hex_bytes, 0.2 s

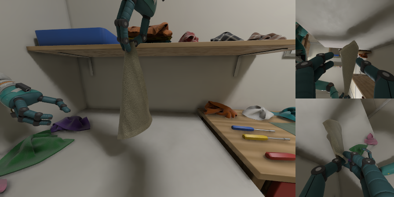R -55 -59 304, -37 93 3, -65 -23 -72, 0, tips 0 -4 144, 12 3 147, -12 1 146. L -305 146 299, 87 50 -5, 5 1 100, 51, tips 0 35 145, 12 -33 147, -12 -33 146. Base. Head 3 17. Camera 1085, 0 30 96, 100 0 0

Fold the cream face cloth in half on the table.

7FB7FC80680580389DFFF800800800800800800800800800800800800800800800993800800800800800800800800800800800800800800
